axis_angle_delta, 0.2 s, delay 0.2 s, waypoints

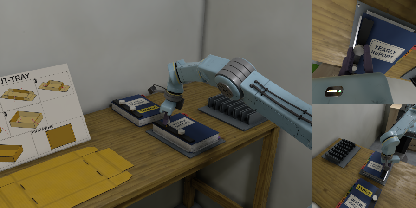R 781 -14 879, 15 9 -98, 50 -87 0, 23. Base. Camera -175 902 1531, 68 -61 -41, -66 -75 3

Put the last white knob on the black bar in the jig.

position: 0.1 0.0 -0.7; gripper: 0.0
base: 0.0 -0.1 0.0
